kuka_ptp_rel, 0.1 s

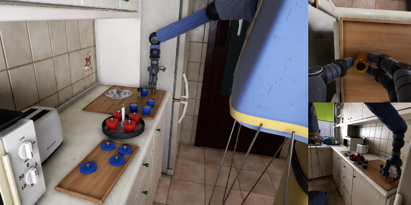R joints 93 61 -122 75 -62 8 4, 756 -696 948, 0 -1 -100, -19 98 -1, 27, tips 0 -25 177, 15 24 178, -15 24 178. Torso joints 905. Base. Camera 156 759 1462, 35 -86 -38, -92 -39 4

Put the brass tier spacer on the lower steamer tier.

GRIP(18.2)
SET_thumb({thumb_x 0.0, thumb_y 1.6, thumb_z 0.0})
SET_index({index_x 0.0, index_y -1.5, index_z 0.0})
SET_middle({middle_x 0.0, middle_y -2.0, middle_z 0.0})
